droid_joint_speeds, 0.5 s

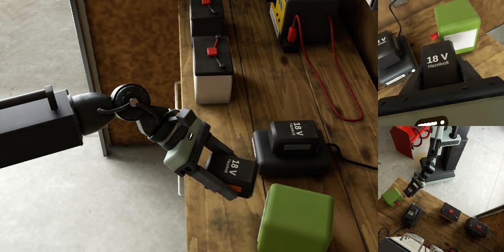R joints -65 148 -40 -51 53, 516 697 76, 72 36 -60, 45 -90 0, 66. Torso joints 629. Camera 819 244 784, -48 51 -72, 73 68 0

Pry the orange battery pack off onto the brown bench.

[0.01, 0.003, 0.03, -0.01, -0.02, 0.47, -0.100]
